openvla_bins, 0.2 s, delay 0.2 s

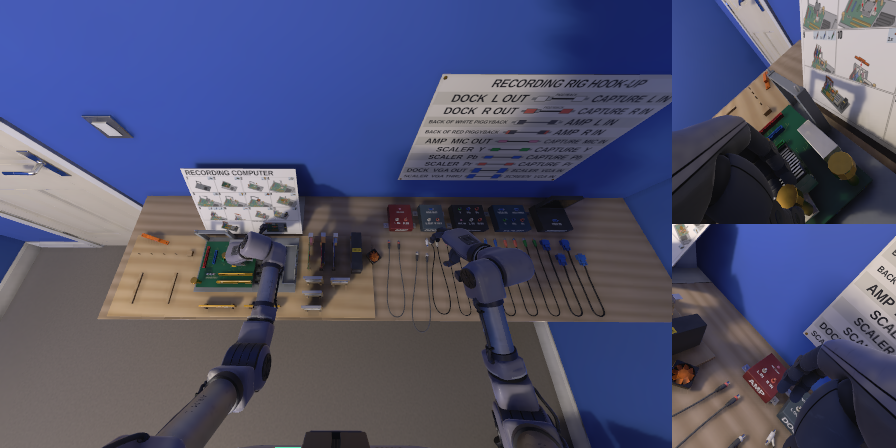R 331 86 707, 0 41 91, -26 -88 40, 62, tips 15 8 124, 24 85 125, 5 85 125, -11 40 66, -27 38 59. L -346 120 870, 0 42 91, 99 12 -5, 18, tips 16 -29 124, 22 -63 125, 5 -61 125, -11 -40 66, -27 -38 59. Base. Head 0 66. Camera 926, 0 -41 -91

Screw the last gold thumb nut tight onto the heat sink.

128 128 128 128 128 128 164 128 128 128 128 128 128 128 128 128 128 128 128 128 128 128 128 128 128 129 145 167 4 128 124 125 127 131 127 128 131 127 128 128 126 128 128 127 128 128 128 128 128
